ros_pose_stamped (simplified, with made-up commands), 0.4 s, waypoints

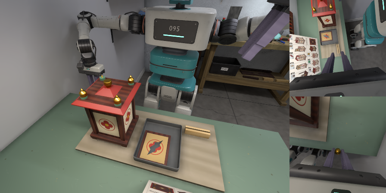R 347 -372 85, 1 0 -100, 11 -99 0, 25. L 374 258 410, 3 -31 -95, -99 -11 0, 28. Base. Camera 840 122 552, -73 -28 -62, -37 93 1
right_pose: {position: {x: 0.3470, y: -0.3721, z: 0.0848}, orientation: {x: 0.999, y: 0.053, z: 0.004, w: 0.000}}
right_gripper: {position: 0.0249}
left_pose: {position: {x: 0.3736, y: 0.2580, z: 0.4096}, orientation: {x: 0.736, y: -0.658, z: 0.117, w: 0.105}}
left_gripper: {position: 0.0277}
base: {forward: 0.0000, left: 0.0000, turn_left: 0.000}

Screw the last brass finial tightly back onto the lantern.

right_pose: {position: {x: 0.3570, y: -0.3565, z: 0.1518}, orientation: {x: 0.941, y: 0.338, z: 0.001, w: 0.003}}
right_gripper: {position: 0.0192}
left_pose: {position: {x: 0.3739, y: 0.2581, z: 0.4093}, orientation: {x: 0.736, y: -0.658, z: 0.117, w: 0.105}}
